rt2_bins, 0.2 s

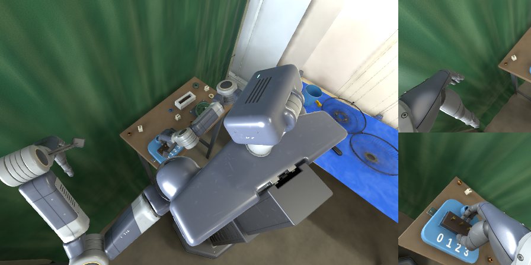R 363 117 47, 2 0 -100, 96 28 2, 33, tips 15 23 124, 24 71 125, 6 71 124, -10 43 56, -22 42 51. L 354 476 326, 0 0 -100, -100 0 0, 96, tips 15 12 123, 21 -106 124, 4 -106 125, -13 -107 122, -28 -104 102. Base. Camera -63 297 956, 39 -34 -86, -53 -84 9

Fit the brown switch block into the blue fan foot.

0 128 128 128 128 128 128 158 128 125 128 128 131 127 128 131 128 128 128 128 128 128 128 128 128 128 128 128 128 0 128 128 128 128 128 128 128 128 128 128 128 128 128 128 128 128 128 128
